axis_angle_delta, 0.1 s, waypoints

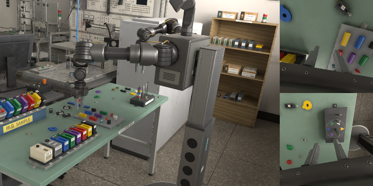R 504 -321 242, 0 0 -100, -97 -24 0, 39. L 560 291 112, 0 0 -100, 5 -100 0, 41. Base. Camera -517 1531 761, 45 -84 -31, -86 -50 9

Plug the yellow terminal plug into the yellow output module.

right position: 0.0 0.0 0.0; rotation: 0.13 -0.95 0.27 0.2
left position: 2.8 -6.8 -3.5; rotation: -0.03 -0.81 -0.59 0.5
base: 0.0 0.0 0.0
